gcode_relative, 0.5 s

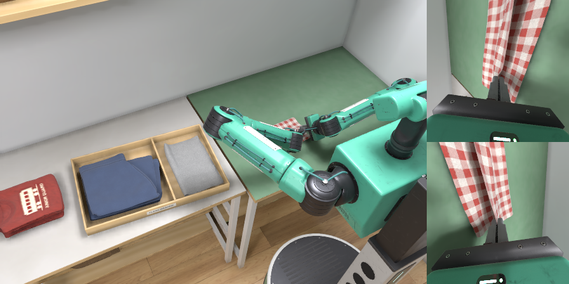R 542 -108 833, 68 0 -73, 73 0 68, 2. L 537 78 831, 67 -1 -74, -74 1 -67, 2. Base. Camera -338 843 2166, 57 -31 -76, -45 -89 3

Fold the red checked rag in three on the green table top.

T1 G91 G1 X-17.4 Y-0.2 Z-14.7 A0.3 B-3.0 C0.0 S0.0
T2 G91 G1 X-19.3 Y-0.3 Z-19.1 A-0.1 B-3.1 C-0.1 S0.0
